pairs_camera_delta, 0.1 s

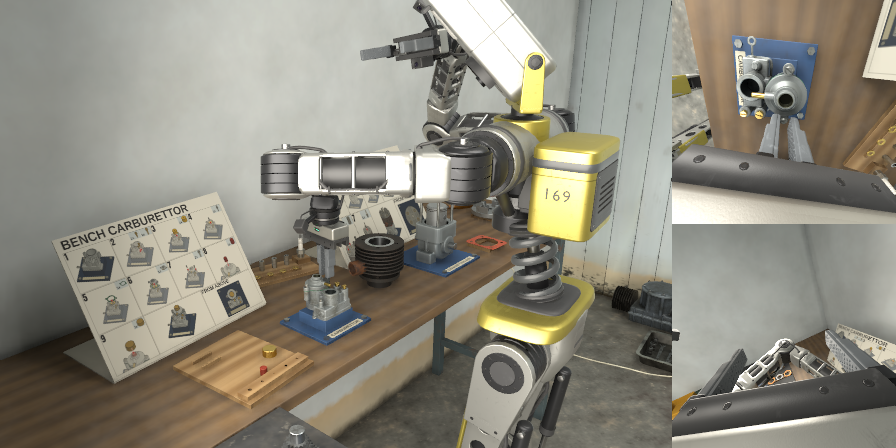R 97 -340 1170, -79 28 -54, -58 -10 81, 110. L -22 108 1376, 2 95 32, -64 -24 73, 13. Base. Camera 1482, -2 -95 -33

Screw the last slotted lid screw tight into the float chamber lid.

R: position x=+0 y=+0 z=+0 | L: position x=+0 y=+3 z=+1 rotation rx=-0.4 ry=-14.4 rz=-5.0 | base forward=+0 left=+0 turn_left=+0.0
